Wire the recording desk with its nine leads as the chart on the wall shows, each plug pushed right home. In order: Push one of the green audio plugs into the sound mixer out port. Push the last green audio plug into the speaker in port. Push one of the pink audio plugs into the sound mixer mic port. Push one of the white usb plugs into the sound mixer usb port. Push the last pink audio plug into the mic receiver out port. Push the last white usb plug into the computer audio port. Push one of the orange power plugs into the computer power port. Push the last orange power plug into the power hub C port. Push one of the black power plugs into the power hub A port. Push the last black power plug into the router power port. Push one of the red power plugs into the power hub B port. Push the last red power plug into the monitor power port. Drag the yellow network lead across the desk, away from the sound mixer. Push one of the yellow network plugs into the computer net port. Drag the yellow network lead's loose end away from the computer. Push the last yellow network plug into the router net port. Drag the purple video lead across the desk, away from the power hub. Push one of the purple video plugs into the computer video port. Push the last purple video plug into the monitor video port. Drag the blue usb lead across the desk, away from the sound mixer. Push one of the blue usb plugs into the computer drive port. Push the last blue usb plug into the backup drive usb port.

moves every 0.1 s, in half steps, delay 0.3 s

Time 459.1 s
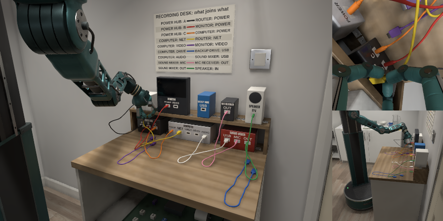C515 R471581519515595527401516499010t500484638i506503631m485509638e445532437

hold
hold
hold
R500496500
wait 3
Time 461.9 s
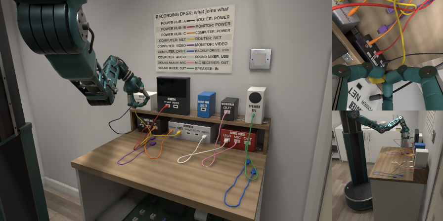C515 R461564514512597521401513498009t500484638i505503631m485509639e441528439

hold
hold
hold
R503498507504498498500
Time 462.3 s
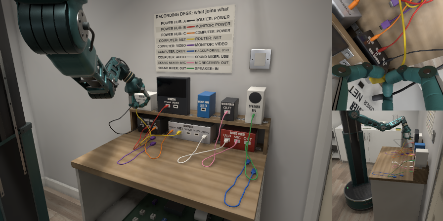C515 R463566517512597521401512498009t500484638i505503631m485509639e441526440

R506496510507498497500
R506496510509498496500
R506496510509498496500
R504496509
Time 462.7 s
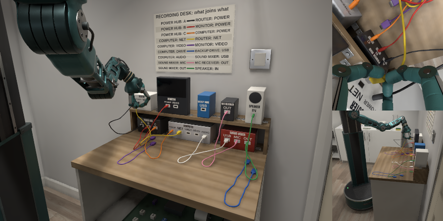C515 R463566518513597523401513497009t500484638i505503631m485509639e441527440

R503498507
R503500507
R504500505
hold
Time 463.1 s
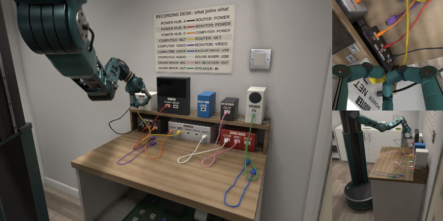C515 R464565520514595527401516497009t500484638i505503631m485509639e441527440

R502498501
hold
hold
R501498503
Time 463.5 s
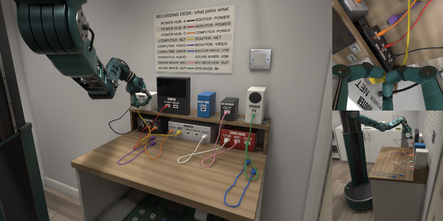C515 R464565521514595527401515497009t500484638i505503631m485509639e442527440

R502498504
hold
hold
R504498505
R505498508
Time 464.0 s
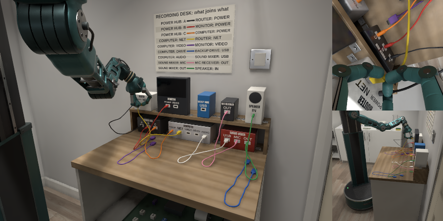C515 R464565521514595527401515497009t500484638i505503631m485509639e442526440

R508498510
R508500510
R508498510
R508498510
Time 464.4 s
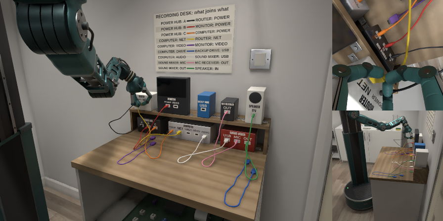C515 R465565522514595527401515497009t500484638i504503631m485509639e442525441

R508498510
hold
R507500509
hold
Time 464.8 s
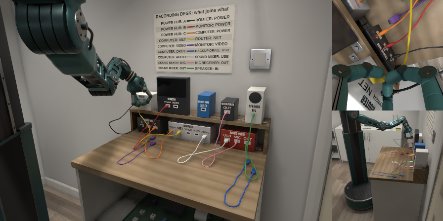C515 R465564522514595527401515497009t500485638i505503631m485509639e442524442

hold
hold
hold
hold
hold
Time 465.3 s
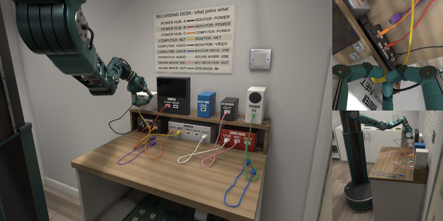C515 R466564523514595527401515497009t500485638i505503631m485509639e442524442

R507500509
R508498510
R509498512
R511498513
R511496516
R513498517
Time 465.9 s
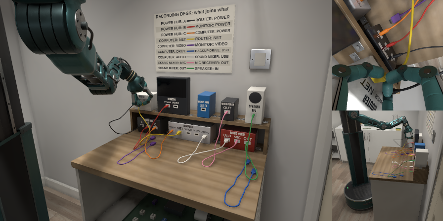C515 R466564523514595527401515497009t500485638i505503631m485509639e442523442

R511500513
R510504511
hold
R506502506
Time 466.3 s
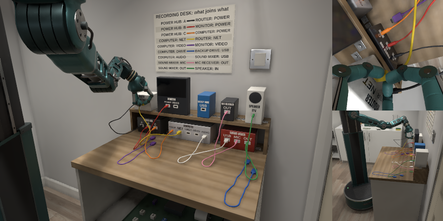C515 R467564524514595527401515497009t500485638i505503631m485509639e443521443

hold
hold
R505500508
R507498509
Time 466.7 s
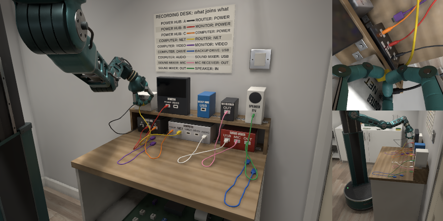C515 R467564525514595527401515497009t500485638i505503631m485509639e443521443

R507498511
R508498514
R507496516
R508496514
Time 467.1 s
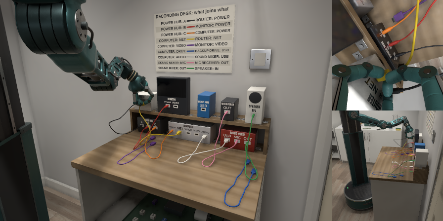C515 R467564525514595527401515497009t500485638i505503631m485509639e443519444

R510498511
R513498510
R512500512
R510502511
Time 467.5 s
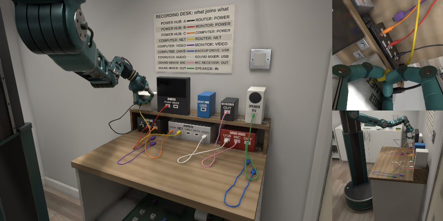C515 R467564526514595527401515497009t500485638i505503631m485509639e443517445

hold
R509500512
hold
hold
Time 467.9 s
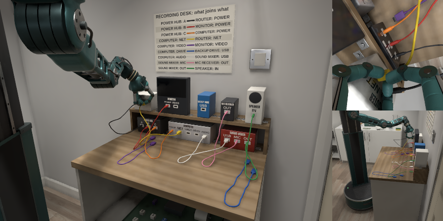C515 R467564526514595527401515497009t500485638i505503631m485509639e443518444

R508500507
R505500503
R504500500
R502500497
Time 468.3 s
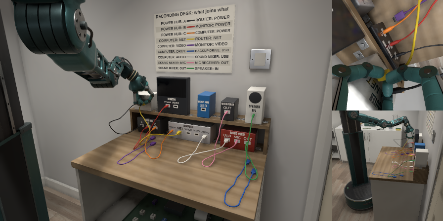C515 R467564526514595527401515497009t500485638i505503631m485509639e443518444

hold
hold
hold
Ri500500501m512493491
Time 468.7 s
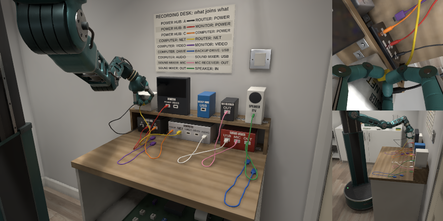C515 R467564526514595528401515497009t500485638i505503631m485509639e443520443

Rt500503496i505503503m506496494
Rt500497498i511506505m500500497
Rt500495498i512507505m497502497
Rt500495500i512507506
Ri510505504
Ri508505503m498501499
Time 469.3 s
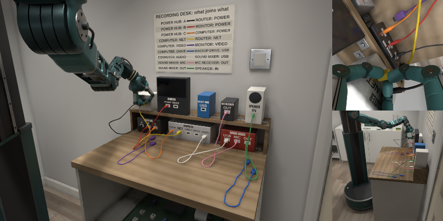C515 R467564526514595528401515497014t500483636i510506633m484509638e443520443

Ri507504503
R498498499
R496492495i505503503m499501501
R494488490t500501500i504502503
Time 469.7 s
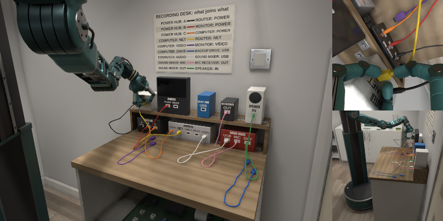C515 R468564525514595528401516497025t500479637i518511636m483510635e443520443

R490486482i501501502m500500501
R488488474i497498500
R488490462i496497498m501499500
R485498447i496498498
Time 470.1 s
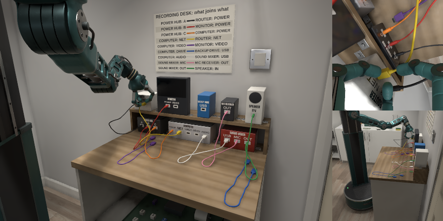C515 R467562523514595527401515497029t500480637i523513639m481511636e443523442

R481502430
R482504436
R491502464
hold
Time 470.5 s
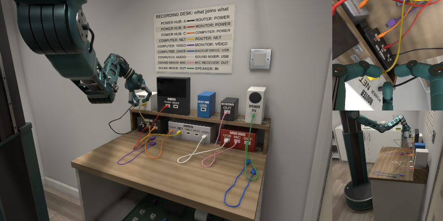C515 R463561513514595528401515497024t500480637i518511637m482510636e441534435

hold
hold
hold
R500500500
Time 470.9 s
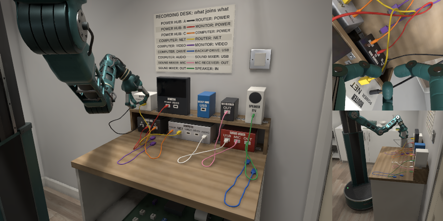C515 R462561509514595528401516497024t500480637i518510637m482510636e440538433

hold
hold
Re500494496
R500502500e500488493
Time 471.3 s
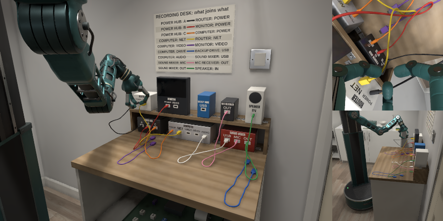C515 R462561509514595527401515497024t500480637i518510637m482510636e440537433

Re501482491
Re502480489
Re502476489
Re500474488
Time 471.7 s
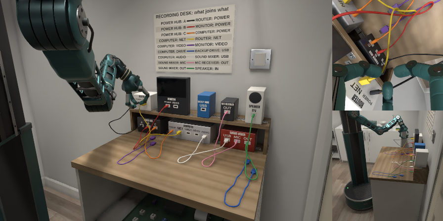C515 R462561509514595527401515497024t500480637i518510637m482510636e440535432

Re502472489
Re502470489
Re502468489
Re502466489
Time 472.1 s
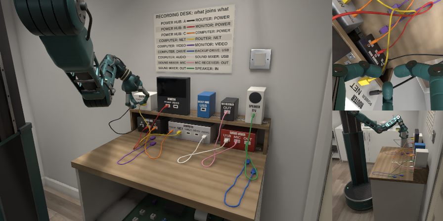C515 R462561509514595527401515497024t500480637i518510637m482510636e440531430

Re501464491
Re501464491
Re500464493
Re501468494
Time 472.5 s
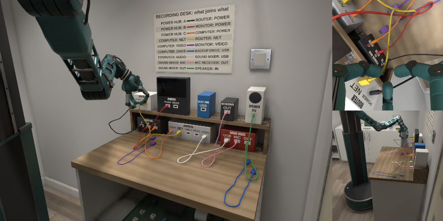C515 R462561509514595527401515497024t500480637i518510637m482510636e440525428

R500498500e500472496
Re500476496
Re501480498
hold
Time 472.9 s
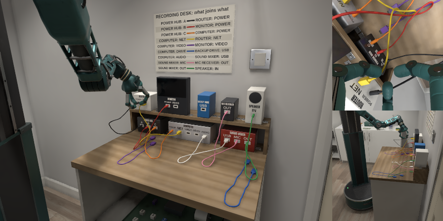C515 R462561509514595527401515497024t500480637i518510637m482510636e441516427

R500498500e501494498
Re501496498
hold
hold
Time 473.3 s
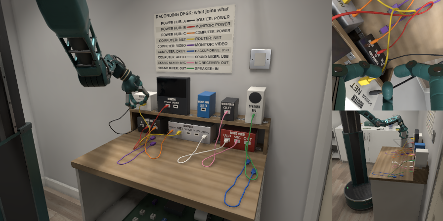C515 R462561509514595527401515497024t500480637i518510637m482510636e441513427

hold
R491502472497512505500
R484506444493522508500
R479510429492528509500
R477508428494528510500
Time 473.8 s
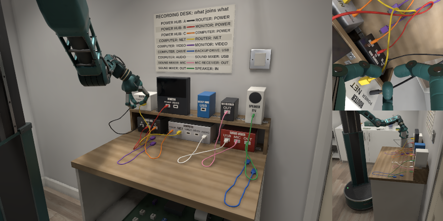C515 R462561509514595527401515498024t500480637i518510637m482510636e440513426

R477510428499528509500
R479512429506528510500
R482518433508528510500
R486524438510528511500
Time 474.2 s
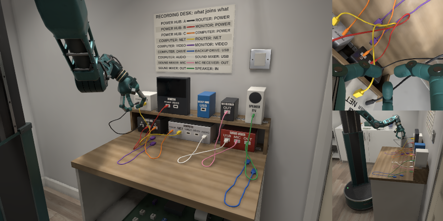C515 R458563496512597522401510514024t500480637i518510637m482510636e439518421

R489542444509528512500
R493556449508526514500
R496558463500520512500
R500552477492516509500
